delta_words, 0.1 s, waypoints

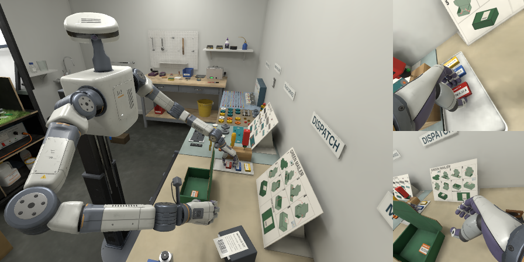R 40 599 520, 13 62 78, 99 0 -16, 36, tips 15 21 124, 21 73 125, 4 72 125, -13 73 122, -27 75 109. L 226 791 1006, -1 99 -11, -98 1 19, 42, tips 15 -18 124, 21 -75 125, 4 -75 125, -13 -76 122, -28 -78 110. Base. Camera 812, 0 47 88, 100 -1 0

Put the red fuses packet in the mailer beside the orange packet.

R right 1 open 1t500500500i500500500m500502500r500499500l500500500 L left 1 down 4 away 1 tipleft 1 close 9t500495500i500504500m500504500r500505500l501504500 B500500500
